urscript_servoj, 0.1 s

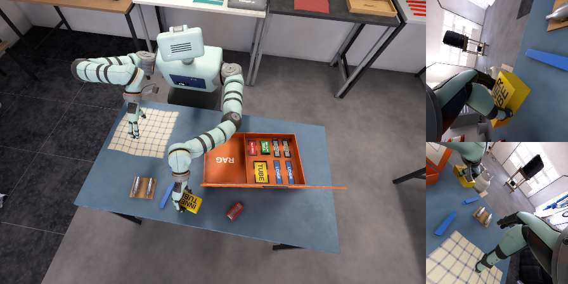R joints 131 64 -67 109 -135 116 -146, 557 -101 190, 0 0 -100, 100 0 0, 81, tips 13 -10 103, 18 89 104, 3 90 105. L joints 111 35 -55 53 75 -96 46, 791 136 79, 10 39 -91, -97 25 0, 50, tips 13 -8 104, 17 -70 105, 3 -70 105. Torso joints 71. Base. Camera 961 256 879, -49 -7 -87, -17 99 2
servoj([2.2815, 1.1207, -1.1622, 1.8956, -2.3536, 2.0330, -2.5425]) # right
rq_move(0) # right
set_thumb([0.013, -0.010, 0.103]) # right
set_index([0.018, 0.089, 0.104]) # right
set_middle([0.003, 0.090, 0.105]) # right
servoj([1.9371, 0.6092, -0.9631, 0.9318, 1.3003, -1.6816, 0.8024]) # left
rq_move(98) # left
set_thumb([0.013, -0.008, 0.104]) # left
set_index([0.017, -0.070, 0.105]) # left
set_middle([0.003, -0.070, 0.105]) # left
set_torso([0.071])
set_base([0.000, 0.000, 0.0000])

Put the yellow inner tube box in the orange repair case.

servoj([1.9341, 0.6180, -0.9608, 0.9483, 1.3052, -1.6915, 0.8103]) # left
rq_move(144) # left
set_thumb([0.014, -0.029, 0.101]) # left
set_index([0.018, -0.056, 0.103]) # left
set_middle([0.003, -0.063, 0.104]) # left
set_base([0.000, 0.000, -0.0003])
